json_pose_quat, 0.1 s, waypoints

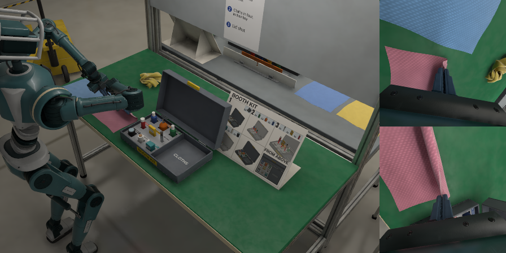R 463 -115 871, 33 0 -95, 94 -3 33, 2. L 467 104 870, 33 1 -94, 94 3 33, 2. Base. Camera -400 -1443 2094, 54 54 -65, 71 -70 1
{"right": {"position": [0.463, -0.115, 0.871], "rotation": [0.114, 0.706, 0.689, 0.119], "gripper": 0.002}, "left": {"position": [0.467, 0.104, 0.870], "rotation": [0.116, 0.685, 0.709, 0.119], "gripper": 0.002}, "base": [0.000, 0.000, 0.000]}

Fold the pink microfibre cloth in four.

{"right": {"position": [0.428, -0.115, 0.861], "rotation": [0.148, 0.698, 0.684, 0.153]}, "left": {"position": [0.438, 0.103, 0.860], "rotation": [0.149, 0.678, 0.703, 0.157], "gripper": 0.003}, "base": [0.000, 0.000, -0.001]}
